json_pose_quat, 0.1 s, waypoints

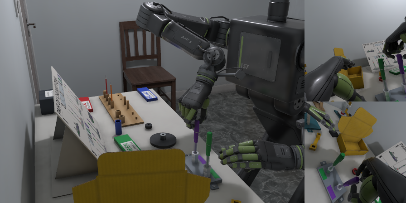R 378 16 139, 4 0 -100, 96 26 4, 14, tips 17 26 106, 17 68 108, 7 43 72, -10 40 62, -21 39 56. L 397 201 122, 42 -67 -61, -74 14 -66, 96, tips 15 12 123, 21 -106 124, 4 -106 125, -13 -107 122, -28 -104 102. Base. Camera 967 656 600, -51 -76 -40, -83 56 -1
{"right": {"position": [0.378, 0.016, 0.139], "rotation": [0.014, 0.607, 0.794, 0.012], "gripper": 0.014, "thumb": [0.017, 0.026, 0.106], "index": [0.017, 0.068, 0.108], "middle": [0.007, 0.043, 0.072], "ring": [-0.010, 0.040, 0.062], "little": [-0.021, 0.039, 0.056]}, "left": {"position": [0.397, 0.201, 0.122], "rotation": [0.008, 0.488, -0.754, 0.440], "gripper": 0.096, "thumb": [0.015, 0.012, 0.123], "index": [0.021, -0.106, 0.124], "middle": [0.004, -0.106, 0.125], "ring": [-0.013, -0.107, 0.122], "little": [-0.028, -0.104, 0.102]}, "base": [0.000, 0.000, 0.000]}

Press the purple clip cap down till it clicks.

{"right": {"gripper": 0.015, "index": [0.017, 0.068, 0.107], "middle": [0.007, 0.043, 0.073], "ring": [-0.010, 0.040, 0.065], "little": [-0.021, 0.039, 0.059]}, "left": {"rotation": [0.007, 0.488, -0.754, 0.440]}}
